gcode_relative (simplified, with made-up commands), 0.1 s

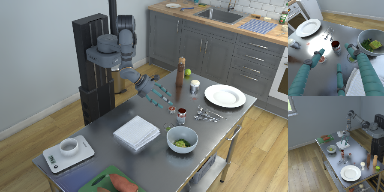R 575 -40 148, 58 48 -66, 81 -45 38, 82. Base. Camera 1238 -1025 1009, -53 63 -57, 76 65 1

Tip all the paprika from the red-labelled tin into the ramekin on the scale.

G91 G1 X4.8 Y4.0 Z-8.0 A0.0 B0.0 C0.0 S82.8
